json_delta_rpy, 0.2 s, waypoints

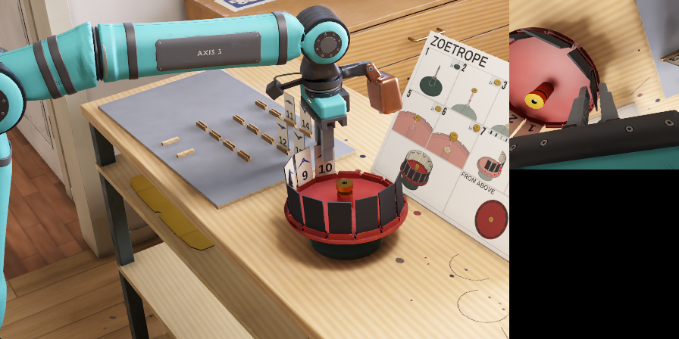R 760 -118 129, 0 0 -100, 11 99 0, 16. Camera 178 -1332 888, 30 81 -51, 92 -39 -8

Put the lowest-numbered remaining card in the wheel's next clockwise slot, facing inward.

{"arm": {"position": {"x": 0.0, "y": -0.3, "z": 40.0}, "rotation": {"roll": 0.0, "pitch": -0.1, "yaw": -0.6}}}
